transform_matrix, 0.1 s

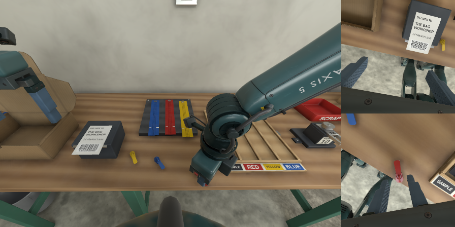R 284 -96 842, 1 -1 -100, 74 -68 1, 34. L 321 301 1019, -1 1 -100, 0 -100 -1, 110. Base. Head 0 39. Camera 115 0 1193, 78 0 -63, 0 -100 0
right matrix: 0.676 0.737 0.006 0.284 0.737 -0.676 -0.008 -0.096 -0.002 0.009 -1.000 0.842; gripper: 0.034
left matrix: 1.000 0.003 -0.005 0.321 0.003 -1.000 0.009 0.301 -0.005 -0.009 -1.000 1.019; gripper: 0.110
base: 0.000 0.000 0.000
head: -0.001 0.681

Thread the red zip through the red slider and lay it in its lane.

right matrix: 0.634 0.773 0.006 0.283 0.773 -0.634 -0.007 -0.097 -0.002 0.009 -1.000 0.842
left matrix: 1.000 0.003 -0.006 0.321 0.003 -1.000 0.009 0.300 -0.005 -0.009 -1.000 1.019
head: 0.001 0.679
